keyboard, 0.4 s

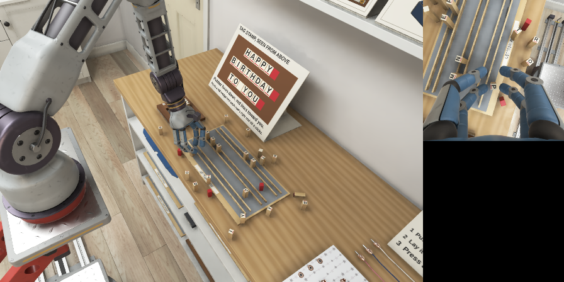R -48 766 724, 34 90 -28, -63 -1 -78, 21, tips 18 -18 146, 18 18 147, -18 18 147, -18 -19 147. Base. Camera 834, 1 72 70, 100 -1 0

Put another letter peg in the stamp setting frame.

> f13 x10 thumb 0 5 0 index 0 -5 0 middle 0 -6 0 ring 0 5 0
